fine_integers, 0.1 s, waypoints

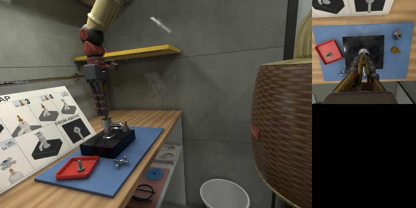R 717 -77 986, 1 0 -100, -11 -99 0, 6. Base. Camera 366 474 1131, 24 -95 -21, -97 -22 -9
71733,-7663,98630,31364,-1677,114,649,0,0,0

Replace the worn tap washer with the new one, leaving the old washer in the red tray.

71746,-7599,97709,31365,-1506,125,422,-18,-24,2
